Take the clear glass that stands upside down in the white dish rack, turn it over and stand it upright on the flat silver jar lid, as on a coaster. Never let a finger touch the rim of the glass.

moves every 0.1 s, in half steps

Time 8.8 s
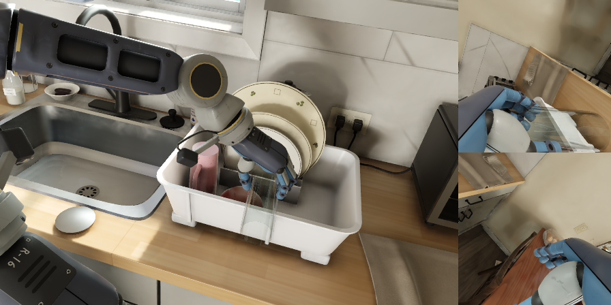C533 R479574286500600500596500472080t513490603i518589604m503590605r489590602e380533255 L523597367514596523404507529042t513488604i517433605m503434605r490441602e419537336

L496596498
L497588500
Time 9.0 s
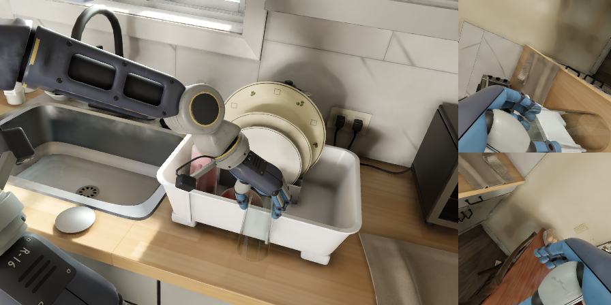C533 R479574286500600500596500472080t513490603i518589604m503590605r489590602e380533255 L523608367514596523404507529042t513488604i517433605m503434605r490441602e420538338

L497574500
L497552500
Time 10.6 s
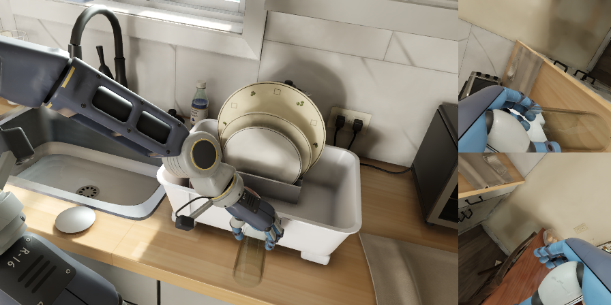C533 R479574286500600500596500472080t513490603i518589604m503590605r489590602e380533255 L523625368514596523404507529042t512488604i517433605m503433605r489441602e425541346

hold
Lt501479496i500514498m500508498r500502500
Lt501500500i500500501m499500500r500499500
Lt500502500i500498500m500498500r500497500
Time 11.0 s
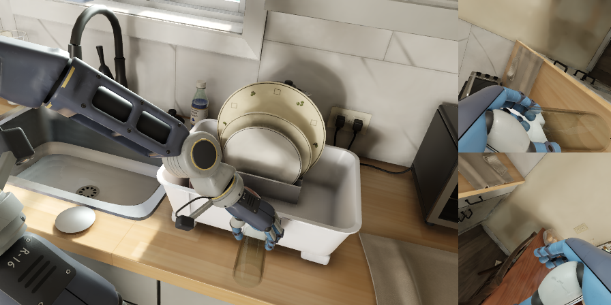C533 R479575286500600500596500472080t513490603i518589604m503590605r489590602e380533255 L523625368514596523404507529044t512489604i517432605m503433605r489441602e425541346

Lt500504500i500496500m500496500r500495500
Lt500511499i500490499m500490500r500485500
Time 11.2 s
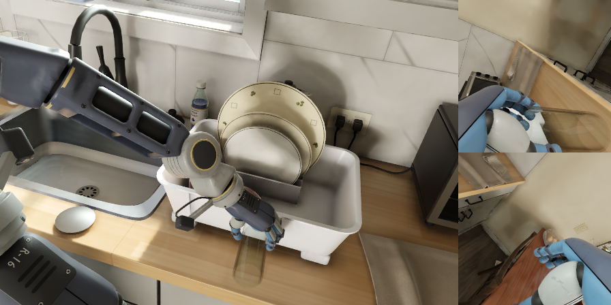C533 R479575286500600500596500472080t513490603i518589604m503590605r489590602e380533255 L523626368514596523404507529048t512491604i517430605m503431605r489439602e425541346

Lt501509500i500489500m500490500
L497498500t501504500i500495500m500496500
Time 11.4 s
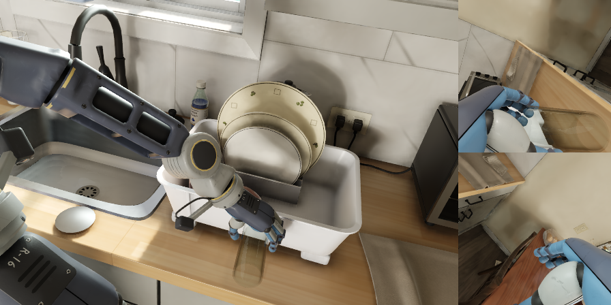C533 R479574286500600500596500472080t513490603i518589604m503590605r489590602e380533255 L523626368514596523404507529062t512498604i517423605m503424606r489429602e425541347

Lt501499500i500503500m500501500
L497498500501502499500t500507500i500496500m500494500r501490500
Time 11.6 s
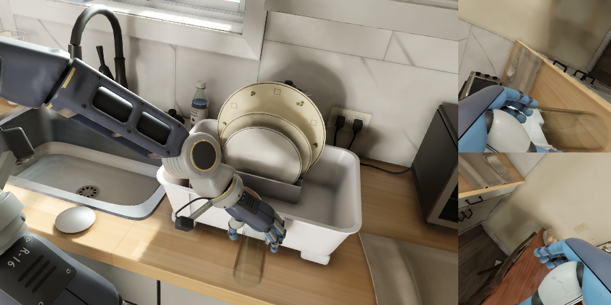C533 R479574286500600500596500472080t513490603i518589604m503590605r489590602e380533255 L523626368514596523404507529062t513498604i517422605m503423606r489426602e425541347

L496498498507502499500t500507500
L496498498516500496500
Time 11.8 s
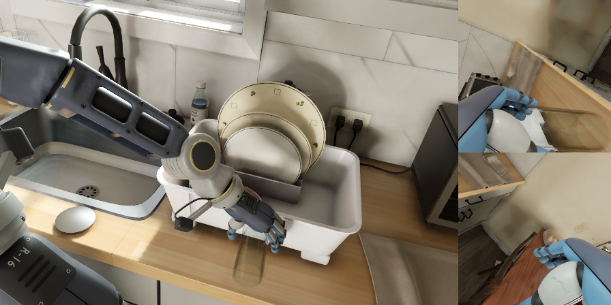C533 R479574286500600500596500472080t513490603i518589604m503590605r489590602e380533255 L523626368514596525405506530072t512503604i518418606m503419606r490419602e425541346

L497496497526498495500r500497500
L499496496533498494500
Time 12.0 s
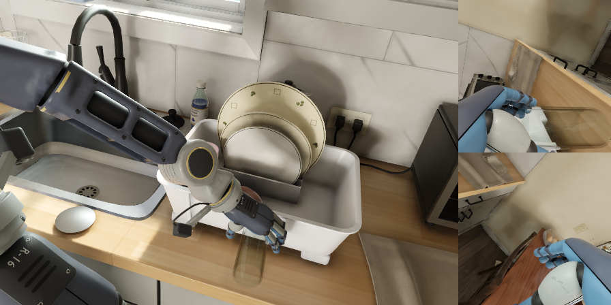C533 R479574286500600500596500472080t513490603i518589604m503590605r489590602e380533255 L523626368516593534405505530076t512505604i518417605m503417606r490416602e425540343

L497498494534500493500
L496498496536500492500
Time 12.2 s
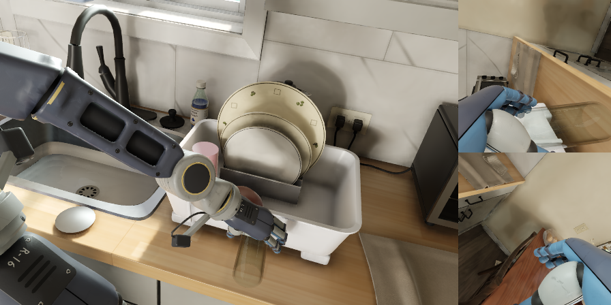C533 R479574286500600500596500472080t513490603i518589604m503590605r489590602e380533255 L523626367518587545405504530076t513505604i518416605m503417606r490416602e426539338

L496500496540498490500
L496502493543498491500
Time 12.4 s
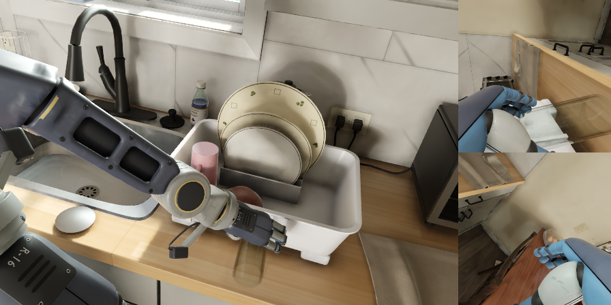C533 R479574286500600500596500472080t513490603i518589604m503590605r489590602e380533255 L523626367520579557405503530076t513505604i518416605m503417606r490416602e428538331

L496504493544498489500e520502457
L496508496546498488500
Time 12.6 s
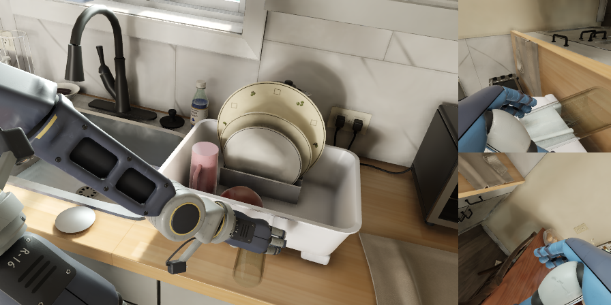C533 R479574286500600500596500472080t513490603i518589604m503590605r489590602e380533255 L523626367523568570405502530076t513505604i518416605m503417606r490416602e430538326

L496510498546496488500
L496512496546498488500
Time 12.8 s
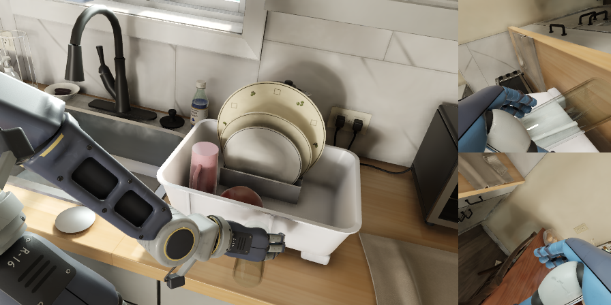C533 R479574286500600500596500472080t513490603i518589604m503590605r489590602e380533255 L523626367525554580404501529076t513505604i518416605m503417606r490416602e433540324

L496508496531498493500
L497502497513500496500e512506508
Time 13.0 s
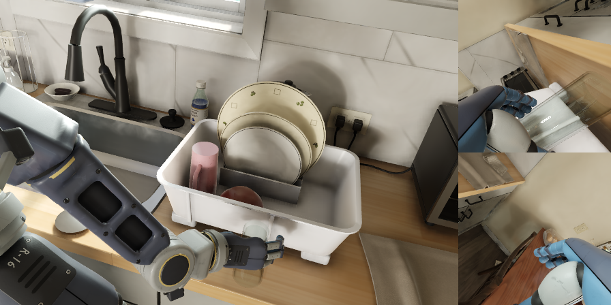C533 R479575286500600500596500472080t513490603i518589604m503590605r489590602e380533255 L523627367526543587404500529076t513505604i518416605m503417606r490416602e437541322

hold
L499500501506500497500t500497501i500501500r500502500e505504517
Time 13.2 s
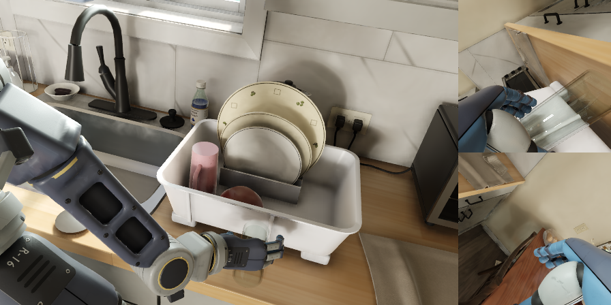C533 R479574286500600500596500472080t513490603i518589604m503590605r489590602e380533255 L523627367526541587404500529076t513505604i518416605m503417606r490416602e437541324

L499510499522498494500t500492501i500503501m500501500
L499522501539498489500t500498500i500501500m501500500
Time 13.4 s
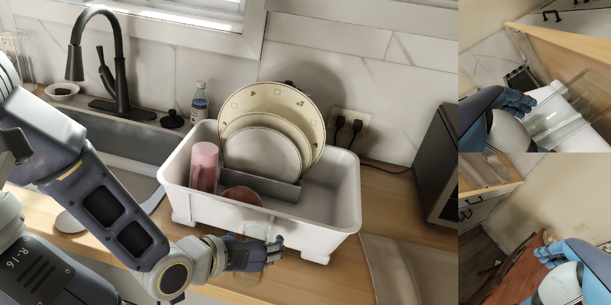C533 R479574286500600500596500472080t513490603i518589604m503590605r489590602e380533255 L523628367526535590404500528073t513502605i517418606m503417606r490417602e440543325

L499528499544500486500t500493501i500503501m500502500
L497528500544500486500t500504500i500500499m500501500e582554504
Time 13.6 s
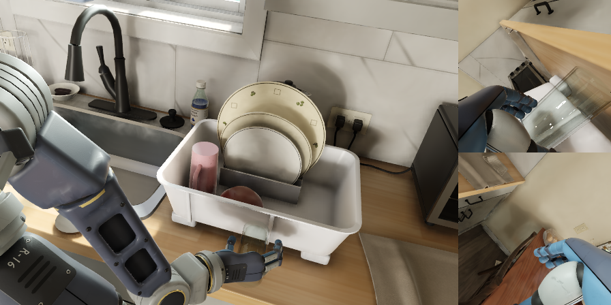C533 R479574286500600500596500472080t513490603i518589604m503590605r489590602e380533255 L523631367527518594404500528070t513500605i517419606m503417605r490417602e448547324

L497528500540500488500e576558506
L497524503533498489500
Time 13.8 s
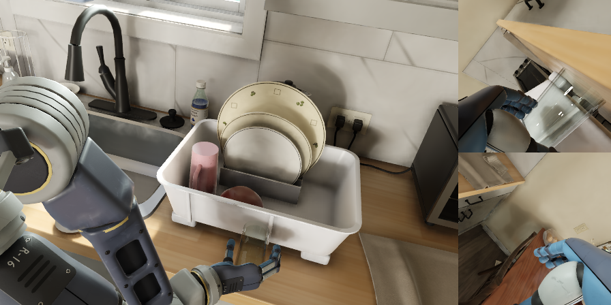C533 R479574286500600500596500472080t513490603i518589604m503590605r489590602e380533255 L523633367528502596404500528071t513502605i517419605m503418605r490417602e456554325

L499516501523500493500
L497508500514500495500t500500499i500499500
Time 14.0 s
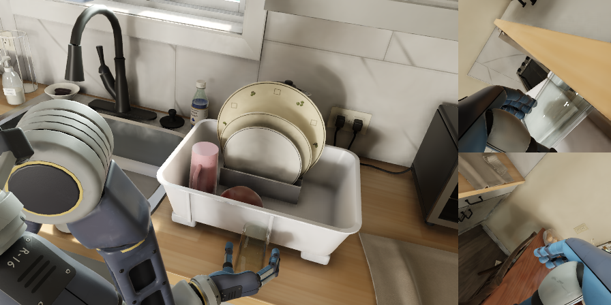C533 R479574286500600500596500472080t513490603i518589604m503590605r489590602e380533255 L523635367528493596404500528073t513504605i518419605m503418605r490417602e461558325

hold
L500500500503500500500
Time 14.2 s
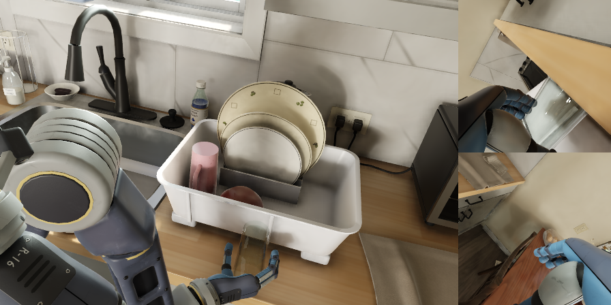C533 R479574286500600500596500472080t513490603i518589604m503590605r489590602e380533255 L523636367527490596404501528073t513503605i518418605m503418605r490417602e463560325

hold
L497498500
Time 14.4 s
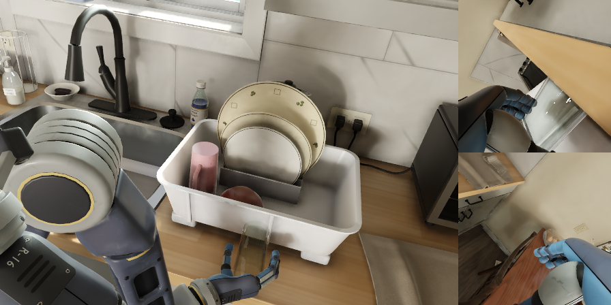C533 R479574286500600500596500472080t513490603i518589604m503590605r489590602e380533255 L523636367528489596404500528073t513503604i518418605m503418605r490417602e463560325

Lt500494500i500506500m500504500r500505500
L497498503
